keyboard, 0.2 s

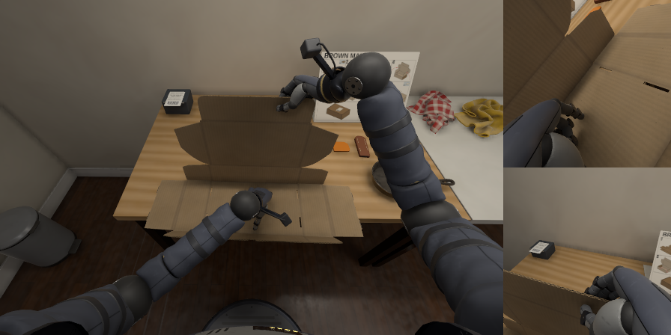R 71 341 453, -57 82 2, 3 0 100, 0, tips 17 51 117, 21 64 124, 4 64 124, -13 76 121, -28 81 109. L 36 667 331, -2 100 -4, -40 -5 -91, 71, tips 15 12 123, 15 -105 123, 6 -44 74, -10 -40 66, -22 -40 59. Base. Head 0 52. Camera 1463, 0 79 62, 100 0 0

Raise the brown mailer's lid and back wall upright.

R> w2 thumb 0 2 0 index 0 -2 0 ring 0 -2 0 little 0 -1 0 L> x16 index 0 3 1
